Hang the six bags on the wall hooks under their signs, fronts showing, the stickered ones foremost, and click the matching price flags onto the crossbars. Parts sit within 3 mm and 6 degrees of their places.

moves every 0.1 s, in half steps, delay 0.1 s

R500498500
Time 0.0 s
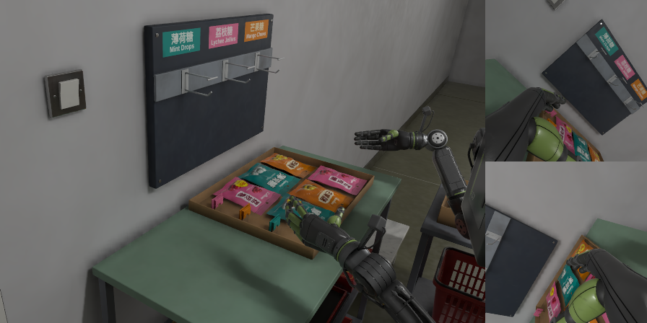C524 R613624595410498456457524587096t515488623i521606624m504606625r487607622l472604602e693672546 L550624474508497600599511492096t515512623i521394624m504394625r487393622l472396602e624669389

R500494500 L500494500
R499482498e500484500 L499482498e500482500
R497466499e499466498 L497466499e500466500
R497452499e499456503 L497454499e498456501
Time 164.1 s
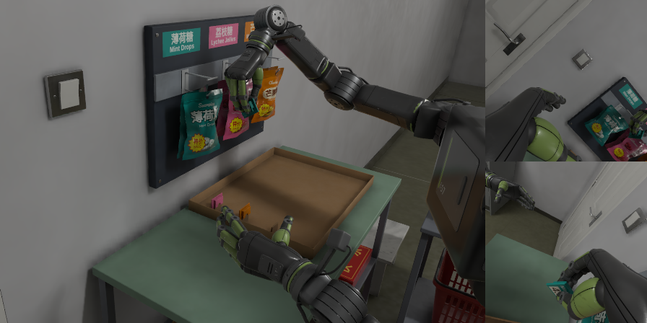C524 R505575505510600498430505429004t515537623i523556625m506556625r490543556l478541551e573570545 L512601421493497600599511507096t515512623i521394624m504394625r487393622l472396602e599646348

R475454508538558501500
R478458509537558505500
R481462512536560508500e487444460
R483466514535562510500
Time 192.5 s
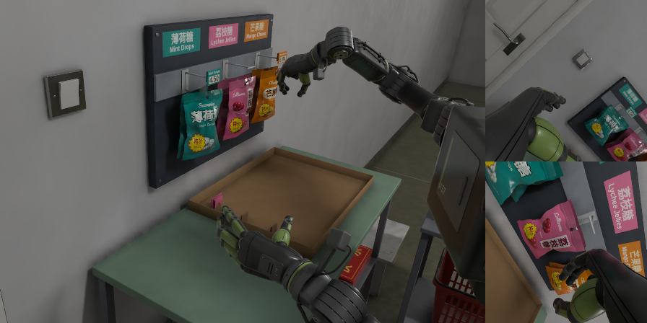C524 R539583560506587550407488533027t515526624i524569626m507568625r490540566l479539559e618571568 L512601421493497600599511507096t515512623i521394624m504394625r487393622l472396602e598647348

R483606447484502503500e491522499
R477608453475504506500
R472608456468502510500
R466606458464500513500
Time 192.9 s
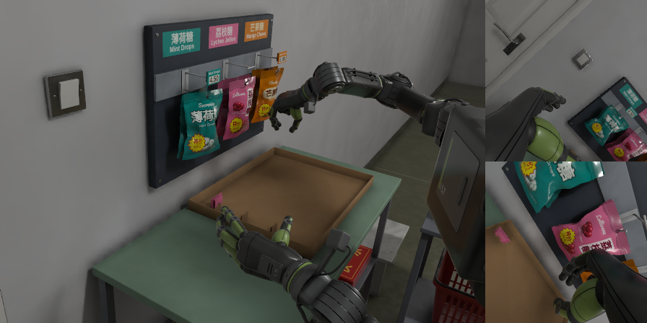C524 R533610547504594533407491537027t515526624i524569626m507568625r490540566l479539559e616577567 L512601421493497600599511507096t515512623i521394624m504394625r487393622l472396602e598647348

R462600459461500516500
R455594464458498519500
R453590477455500523500
R453586496451504526500
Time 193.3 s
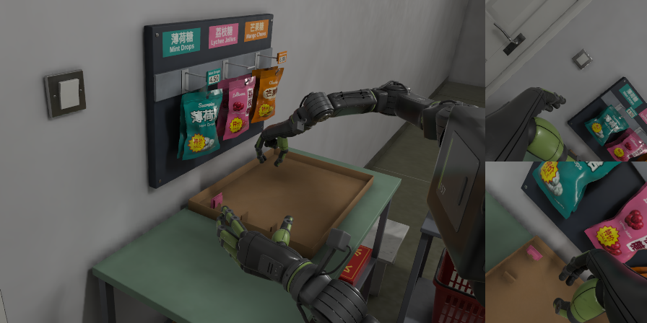C524 R523632538491600501409492540027t515526624i524569626m507568625r490540566l479539559e617583567 L512601421493497600599511507096t515512623i521394624m504394625r487393622l472396602e598647348

R452582513450508528500
R454578521450510528500
R453568523455510524500e490522495
R450550528469508516500
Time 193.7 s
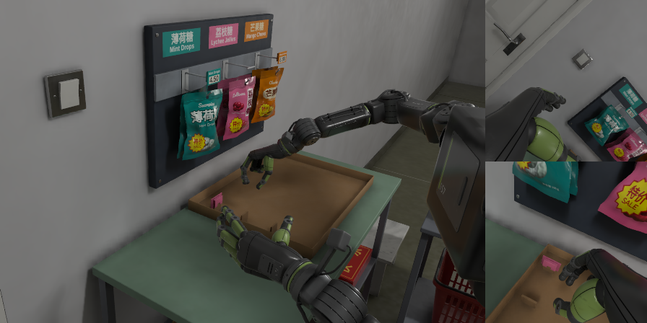C524 R512650539473590467413492549027t515526624i524569626m507568625r490540566l479539559e617589567 L512601421493497600599511507096t515512623i521394624m504394625r487393622l472396602e598647348

R443532532484506509500
R440520537
R442510537
R455504529
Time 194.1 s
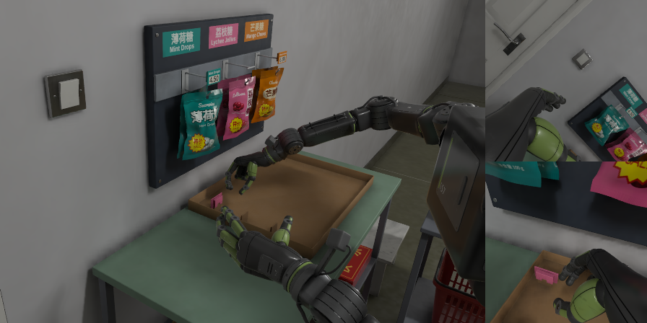C524 R499656547469586460415493552027t515526624i524569626m507568625r490540566l479539559e608593564 L512601421493497600599511507096t515512623i521394624m504394625r487393622l472396602e598646348

R470500518
R488496508
R498496501
hold
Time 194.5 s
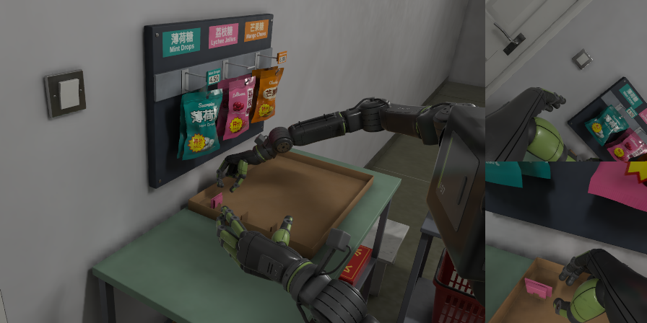C524 R495656549469587461415493552027t515526624i524569626m507568625r490540566l479539559e604594562 L512601421493497600599511507096t515512623i521394624m504394625r487393622l472396602e598646347

hold
R497504490
R492510480500498500500
R486516469
R482518464498496501500
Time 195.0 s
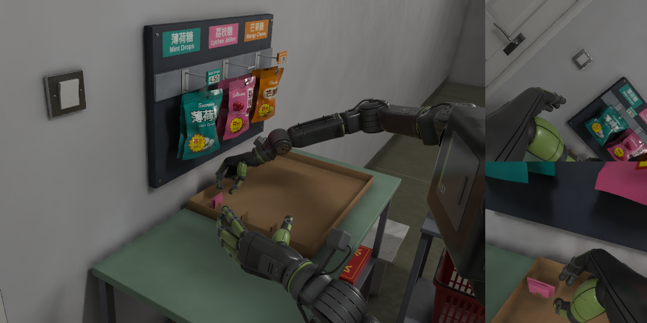C524 R493658547469587461415493551027t515526624i524569626m507568625r490540566l479539559e601596561 L512601421493497600599511507096t515512623i521394624m504394625r487393622l472396602e598646348

R484516467
R487510473
R491506478
R493502485
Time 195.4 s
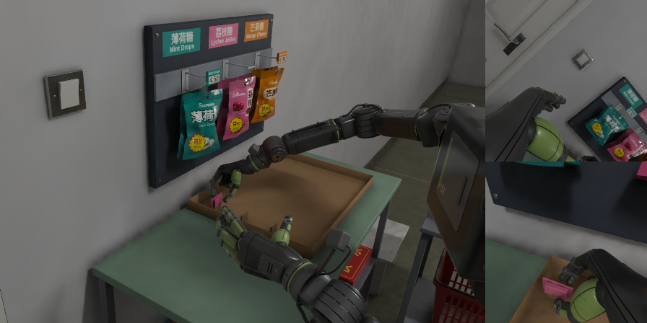C524 R490662541470586459414493550027t515526624i524569626m507568625r490540566l479539559e598598559 L512601421493497600599511507096t515512623i521394624m504394625r487393622l472396602e598646348

R496498493
hold
hold
Rt500504501i500494500m500495500
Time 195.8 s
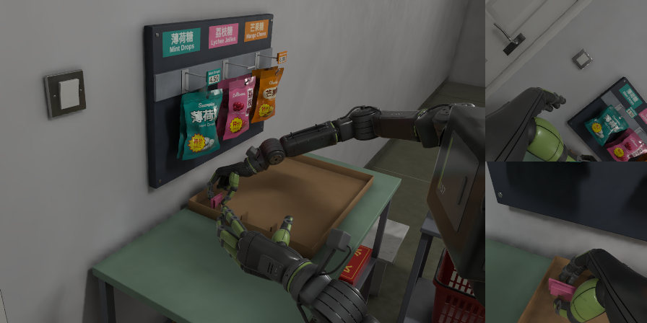C524 R489662539470586459414493550027t515526624i524569626m507568625r490540566l479539559e597599558 L512601421493497600599511507096t515512623i521394624m504394625r487393622l472396602e598646347

hold
Rt500504500i500494500m500495500
Rt500506500i500494500m500495500
Rt500506500i500494500m500495500
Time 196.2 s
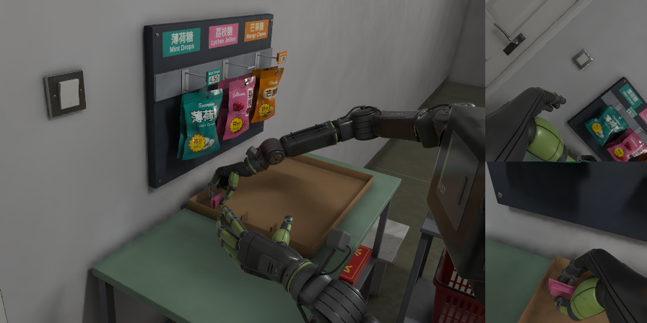C524 R489662539470586459414493550016t515530625i524561626m507562625r490540566l479539559e597599558 L512601421493497600599511507096t515512623i521394624m504394625r487393622l472396602e598646347

Ri500494500m500495500
Rt500506500i500493500m500495500
Rt500501499i500498499m500494499
Rt500505498i499497498m500498499
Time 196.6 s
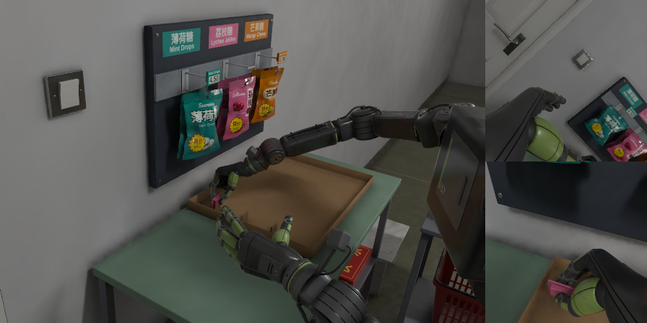C524 R489662539469586459414493550008t515533626i525556627m507557626r490540566l479539559e597599558 L512601421493497600599511507096t515512623i521394624m504394625r487393622l472396602e598646347

Rt501510497i498496498m499498498r500500498l500501498
Rt501513496i499495498r500500497l501500497
R503494497t501511497m499497499r500500497l501501497
R501490497i499494498m500496498r500500497l501501497
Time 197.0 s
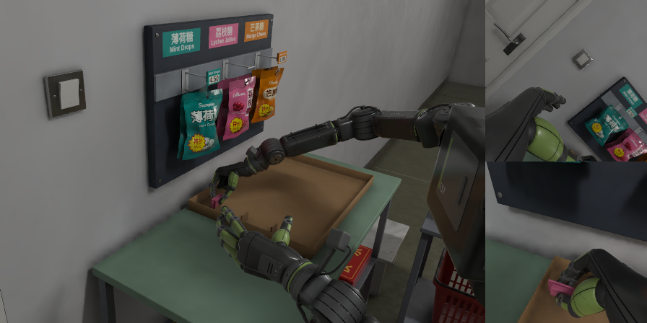C524 R489662539470586459414493550007t515535624i524557626m506558625r490540564l479539557e597599558 L512601421493497600599511507096t515512623i521394624m504394625r487393622l472396602e598646347

R502482499r500500497
R502476499
R501474497r500500497l500500498
R501476497
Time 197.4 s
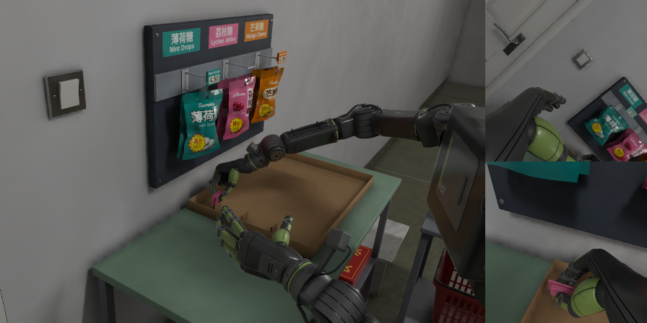C524 R489658539470586459414493550007t515535625i524557626m506557625r490540561l479540554e598597559 L512601421493497600599511507096t515512623i521394624m504394625r487393622l472396602e598646347

R502484499
Rr500501497l500501498
hold
hold
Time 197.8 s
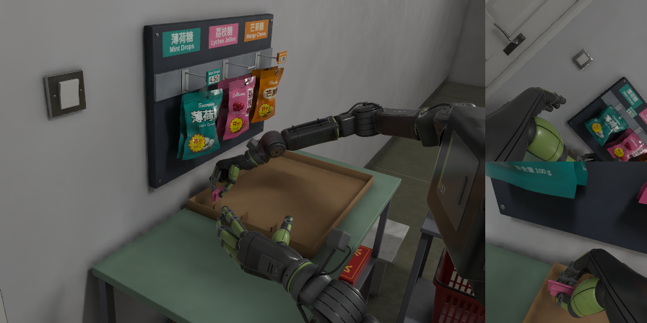C524 R489656539470586459414493550007t515535625i524557626m506557625r490541558l479541552e598597559 L512601421493497600599511507096t515512623i521394624m504394625r487393622l472396602e598646347

R517494486500502500500
R536490474497504497500r499501499l500501499e525490513
R558488463496506495500
R574488454496506495500
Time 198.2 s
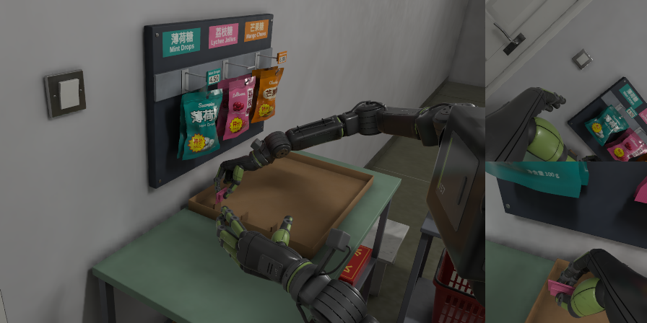C524 R496655534470586459415496553007t515535625i524557626m506557625r490542556l478542551e603595562 L512601421493497600599511507096t515512623i521394624m504394625r487393622l472396602e598646347

R586494446
R591496442497500499500
R590498440
R589500443
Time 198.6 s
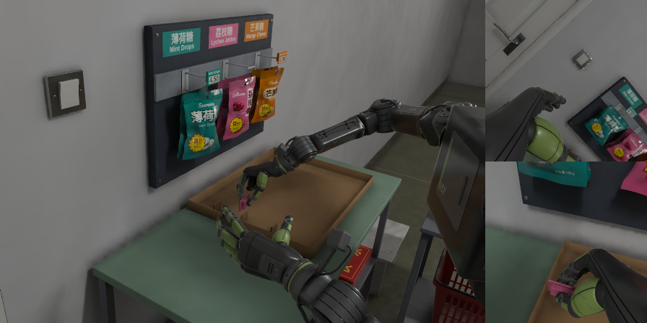C524 R515654522471586458416498554007t515535625i524557626m506557625r490542556l478542551e616594565 L512601421493497600599511507096t515512623i521394624m504394625r487393622l472396602e598646347

R579506450
R563510459
R545510469
R529508480
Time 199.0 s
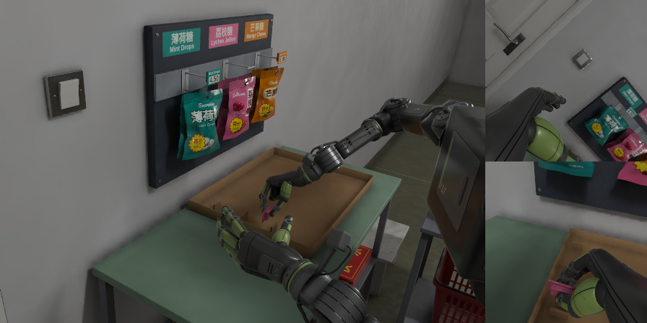C524 R529656514470586458416498554007t515535625i524557626m506557625r490542556l478542551e623594566 L512601421493497600599511507096t515512623i521394624m504394625r487393622l472396602e598646348

R514504491
hold
hold
hold
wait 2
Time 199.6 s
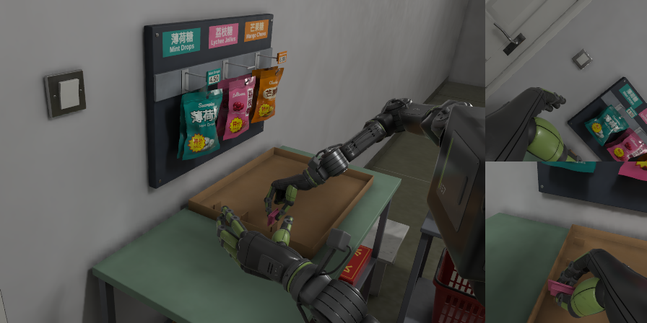C524 R531657513471586458416498554007t515535625i524557626m506557625r490542556l478542551e623594566 L512601421493497600599511507096t515512623i521394624m504394625r487393622l472396602e598646348

R500500500
hold
R502498499
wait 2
R504500499499500498500
R504502501499500496500
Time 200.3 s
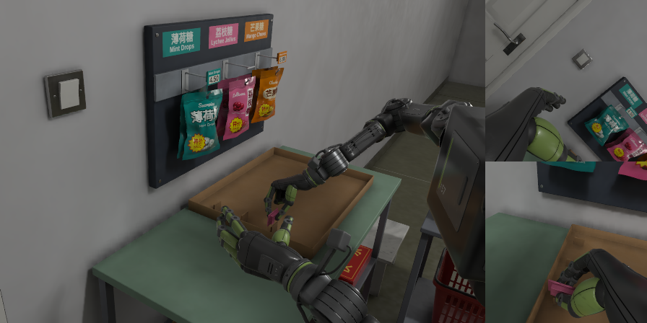C524 R531657513471586458416498554007t515535625i524557626m506557625r490542556l478542551e623594566 L512601421493497600599511507096t515512623i521394624m504394625r487393622l472396602e598646348

R506504500501502496500
R506508498501502496500
R503510497
R504510499
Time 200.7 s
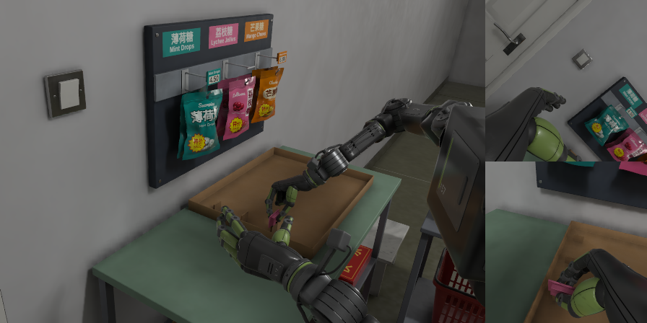C524 R532658513473587458416501555007t515535625i524557626m506557625r490542556l478542551e623594566 L512601421493497600599511507096t515512623i521394624m504394625r487393622l472396602e598646348

R504514499
R502518499
R502518499
R502516499e494500500
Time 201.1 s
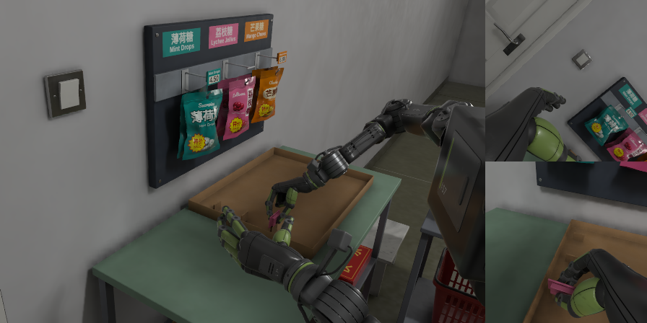C524 R532660513473586457416501555007t516534625i524556626m506557625r490542556l478542551e623595566 L512601421493497600599511507096t515512623i521394624m504394625r487393622l472396602e598646348

hold
hold
hold
hold
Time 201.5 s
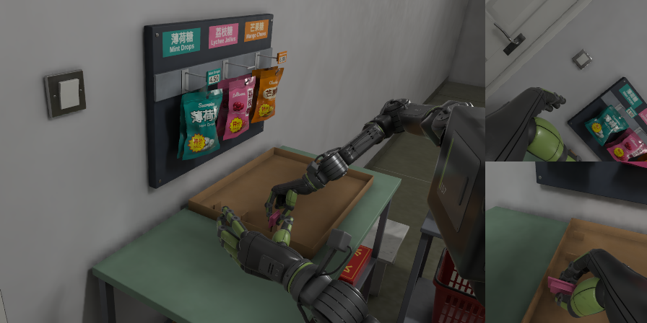C524 R532661513473586458416501555006t516535624i524556626m506557625r490542556l478542551e622594566 L512601421493497600599511507096t515512623i521394624m504394625r487393622l472396602e598647348

R503502497503500501500t499508497m500497499r500501500
R503500497504500505500
R501498497506500506500
R502498499509500508500
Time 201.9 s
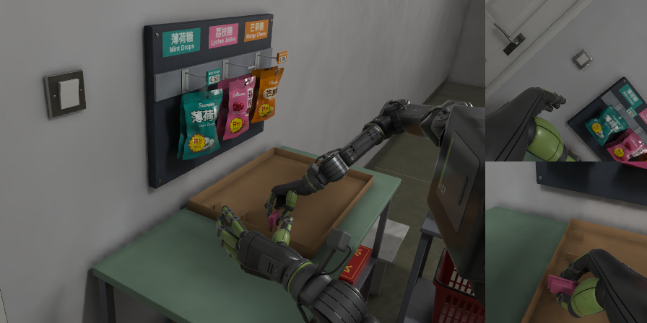C524 R532661513472587459416499555005t515537624i524556626m507557624r490543556l478542551e622595566 L512601421493497600599511507096t515512623i521394624m504394625r487393622l472396602e598647348

R499500498506500506500t500506499m499498500
R499504498t501504499i499496499r500500501l500499501
R500506500l501499502
Rm500498499r500500502
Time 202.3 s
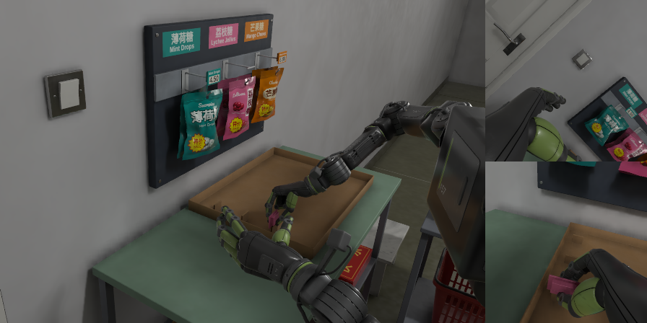C524 R531662514468587462417493555005t514536624i524556626m506557625r490543557l478542551e622596566 L512601421493497600599511507096t515512623i521394624m504394625r487393622l472396602e598647348

R502500499t501505499
hold
hold
R501500497503502503500
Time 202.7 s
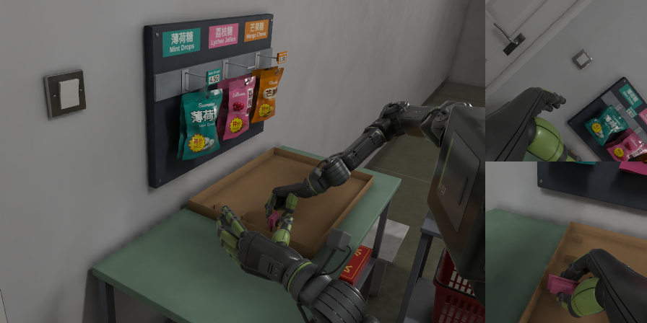C524 R531662514468587462417493555005t515536624i524556626m506556625r490543558l479541553e622596566 L512601421493497600599511507096t515512623i521394624m504394625r487393622l472396602e598647348

R503500497506502506500
R505498494507502510500i499495498
R505498494511504513500t501506498
R505500494510504512500m500498499
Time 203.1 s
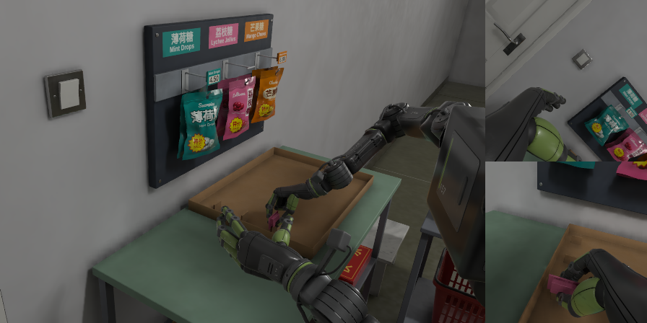C524 R532663513462587467418486556005t515536624i524556626m506556625r490543558l479541553e623599565 L512601421493497600599511507096t515512623i521394624m504394625r487393622l472396602e598647348

R503500495507504510500r500500499
R503502497506502506500
R501504497
R501506497
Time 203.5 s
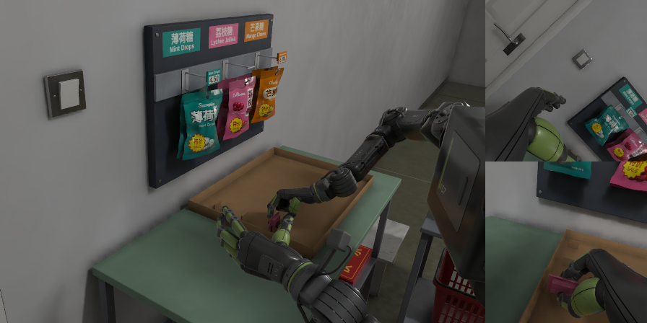C524 R532663513456586472421478557004t515536624i524556626m506556625r490543558l479541553e623601564 L512601421493497600599511507096t515512623i521394624m504394625r487393622l472396602e598647348

hold
R500502500
R500500500
hold
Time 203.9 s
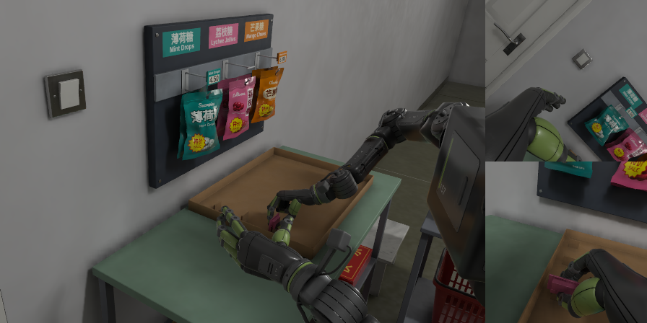C524 R532664513456586472421478557004t515536624i524556626m506556625r490542558l479541553e622601564 L512601421493497600599511507096t515512623i521394624m504394625r487393622l472396602e598647348

hold
R502500499
R502504499t501504499i499496499
Rt500501500i500499500m500499500
Rt500499500i500501500m500501500
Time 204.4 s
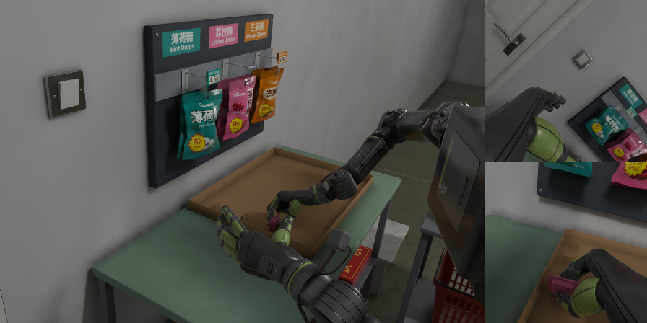C524 R532665513456586472421478557005t515536624i524556626m506556625r490542558l479541553e622602564 L512601421493497600599511507096t515512623i521394624m504394625r487393622l472396602e598647348

Rt500497500i500503500m500503500
Rt500495500i500505500m500505500
Rt500488500i500512499m500511500r500498503l500498502
Rt500491500i500510499r500499504l501498503
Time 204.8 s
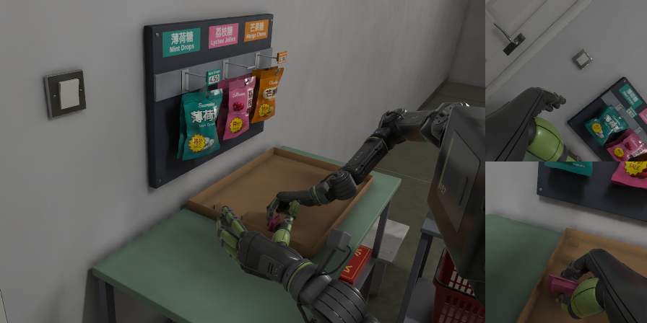C524 R532665513456586472421478557013t515532624i524560626m506560625r490542558l479541553e622602564 L512601421493497600599511507096t515512623i521394624m504394625r487393622l472396602e598647348

Rt500495500i500506500r500500504l501498503
Rr500500504l500500504
Rr500500502
Rr500500502l500500503
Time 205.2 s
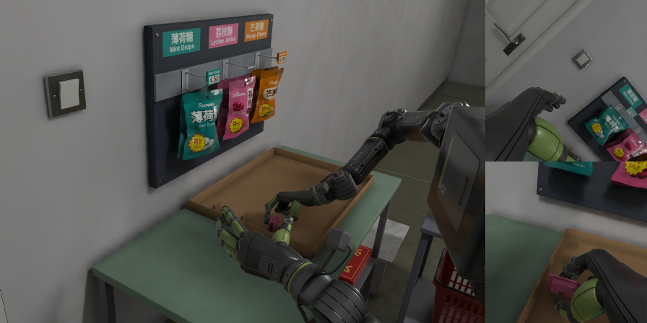C524 R532665513456586472421478557028t515525624i524569625m506568625r490541562l479539556e622602564 L512601421493497600599511507096t515512623i521394624m504394625r487393622l472396602e598647348

Rr500500502
hold
Rr500499501
Rr500499501
hold
R502494499
R503488501
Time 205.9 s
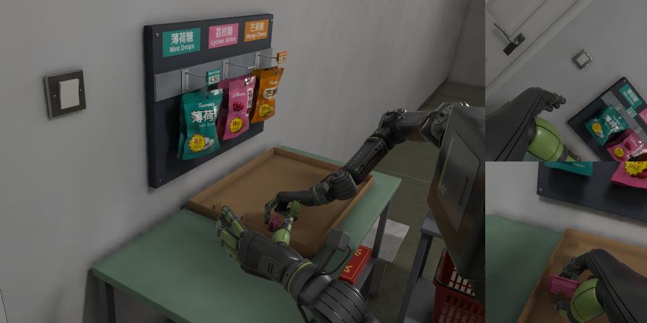C524 R532665513456586472421478557028t515525624i524568626m506569625r490540566l479539559e622602564 L512601421493497600599511507096t515512623i521394624m504394625r487393622l472396602e598647348

R504476507
R507464510
R509452516503498497500
R510446518510496493500
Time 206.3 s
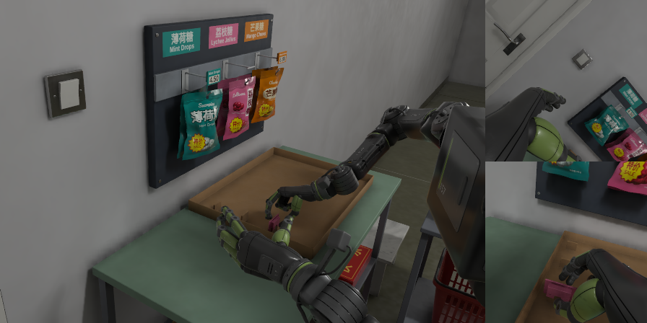C524 R533659515457586473421478557028t515525624i524568626m506569625r490540566l479539559e625596566 L512601421493497600599511507096t515512623i521394624m504394625r487393622l472396602e598647348

R503452516522488485500
R497464509533480477500
R491472505540476473500
R489478499545474471500
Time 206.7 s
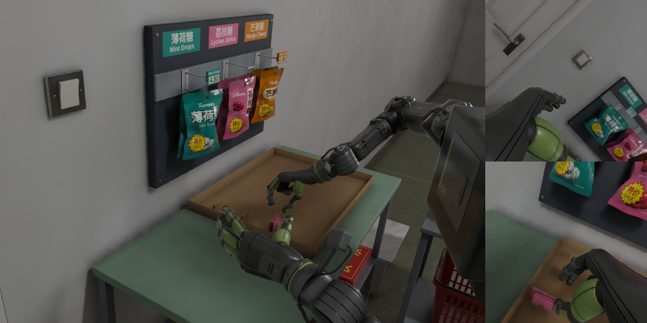C524 R534651519468593483414479546028t515525624i524568626m506569625r490540566l479539559e625592567 L512601421493497600599511507096t515512623i521394624m504394625r487393622l472396602e598647348

R492486494543470470500
R495492491540464468500e450496493
R498496492534458466500e456492493
R501500491529454466500e462496491
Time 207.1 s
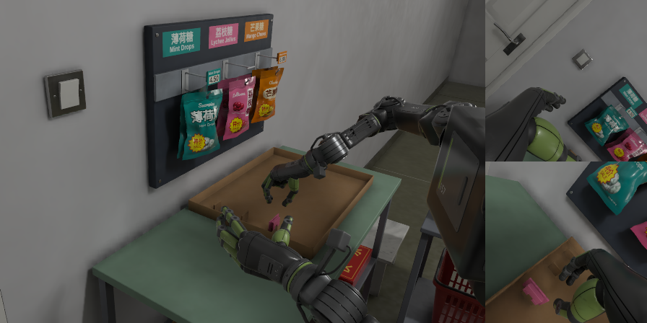C524 R533649519493599513401491514028t515525624i524568626m506569625r490540566l479539559e613592565 L512601421493497600599511507096t515512623i521394624m504394625r487393622l472396602e598647348

R506502492527452466500e463494490
R506500492525450467500
R504498492521446468500
R503498489516440470500
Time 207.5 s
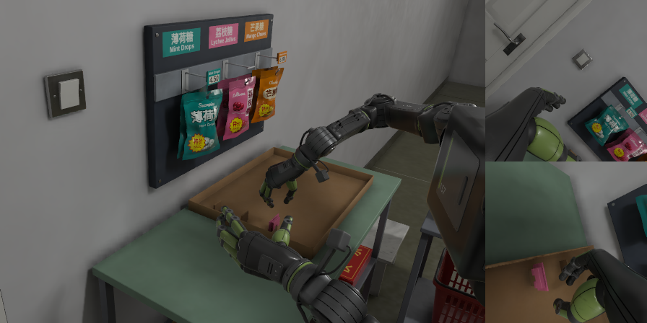C524 R534649519508595531403514482028t515525624i524568626m506569625r490540566l479539559e607591564 L512601421493497600599511507096t515512623i521394624m504394625r487393622l472396602e598646348

R502494487511436474500
R503492489509436476500
R502492493507436477500
R503490497505434477500
